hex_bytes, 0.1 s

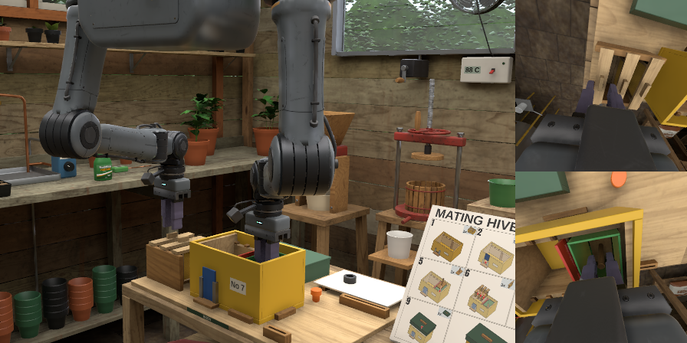R 26 427 1228, -1 100 0, 72 0 -70, 20. L -219 388 1453, 0 100 0, 71 0 -70, 28. Base. Camera 1338, 0 17 99, 100 -1 0

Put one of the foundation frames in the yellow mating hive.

800800800800800800C887FC7FB847800800800B4E800800800
